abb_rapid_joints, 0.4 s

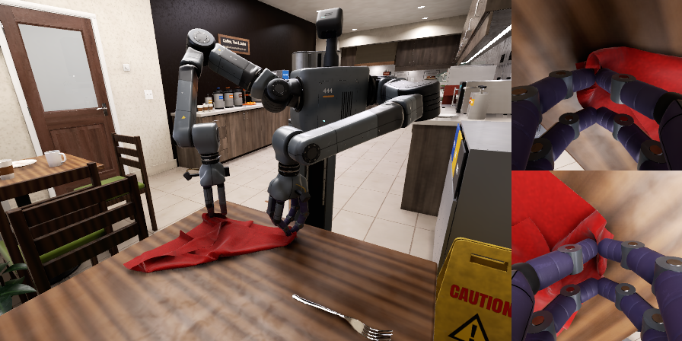R joints 29 132 -71 126 -70 44 -8, 288 -505 789, 1 4 -100, -100 2 -1, 0, tips 22 -7 176, 22 11 176, -22 7 176, -22 -5 176. L joints 87 -14 -103 64 -83 78 2, 437 -299 785, -7 -2 -100, 25 -97 0, 0, tips 22 7 176, 22 -11 177, -22 -7 177, -22 7 177. Torso joints 546. Camera 1090 -485 1194, -94 14 -32, 16 99 -4
T_ROB_R: MoveAbsJ [28.5,131.8,-70.8,125.6,-69.6,43.9,-7.8], vmax, fine, tool0;
T_ROB_R: g_MoveTo 0.0;
T_ROB_R: Set_thumb [22.2,-7.2,176.3];
T_ROB_R: Set_index [22.1,10.5,176.3];
T_ROB_R: Set_middle [-22.1,6.8,176.5];
T_ROB_R: Set_ring [-22.1,-5.4,176.5];
T_ROB_L: MoveAbsJ [87.1,-13.8,-102.8,64.1,-83.0,77.7,1.7], vmax, fine, tool0;
T_ROB_L: g_MoveTo 0.0;
T_ROB_L: Set_thumb [22.2,7.4,176.5];
T_ROB_L: Set_index [22.1,-10.5,176.5];
T_ROB_L: Set_middle [-22.1,-6.5,177.3];
T_ROB_L: Set_ring [-22.1,6.6,177.3];
Set_torso [546.4];

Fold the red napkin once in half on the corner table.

T_ROB_R: MoveAbsJ [31.1,132.9,-74.5,121.7,-68.9,45.3,-22.4], vmax, fine, tool0;
T_ROB_R: g_MoveTo 0.5;
T_ROB_R: Set_thumb [22.1,24.1,157.6];
T_ROB_R: Set_index [22.1,-33.5,148.3];
T_ROB_R: Set_middle [-22.1,-36.5,147.1];
T_ROB_R: Set_ring [-22.1,37.4,146.5];
T_ROB_L: MoveAbsJ [88.9,-14.6,-103.3,65.4,-84.6,77.7,4.5], vmax, fine, tool0;
T_ROB_L: Set_thumb [22.2,-9.4,167.9];
T_ROB_L: Set_index [22.1,12.5,165.5];
T_ROB_L: Set_middle [-22.1,17.8,165.0];
T_ROB_L: Set_ring [-22.1,-17.8,165.0];
